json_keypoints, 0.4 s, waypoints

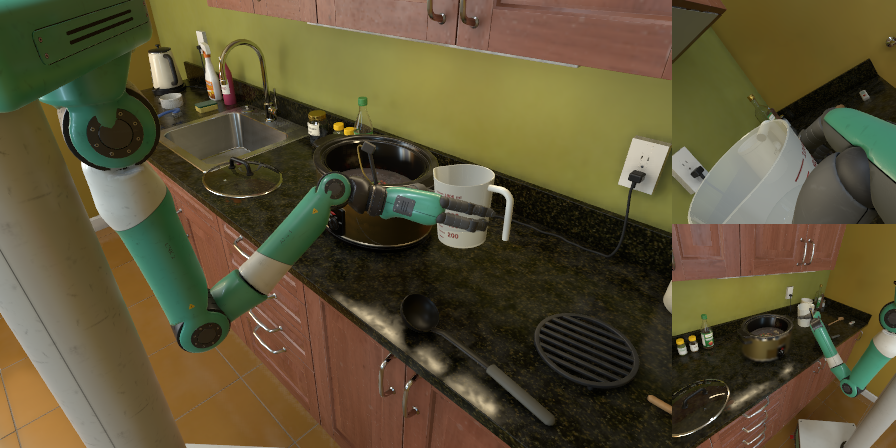R 318 -552 213, 52 -77 -37, -80 -59 10, 105, tips 20 -4 153, 29 125 155, 5 119 154. Camera -511 -383 718, 83 10 -55, 8 -100 -6
{"arm": {"points": [255.1, -459.3, 257.0, 368.0, -514.6, 206.7, 267.6, -588.6, 219.0], "thumb": [19.5, -3.7, 153.1], "index": [29.3, 125.4, 154.9], "middle": [5.2, 118.6, 154.3]}}

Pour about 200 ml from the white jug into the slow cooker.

{"arm": {"points": [287.5, -429.6, 337.1, 388.9, -495.0, 283.3, 303.2, -558.3, 311.6], "thumb": [24.0, 38.4, 152.8], "index": [28.8, 101.5, 159.1], "middle": [5.8, 103.4, 153.8]}}
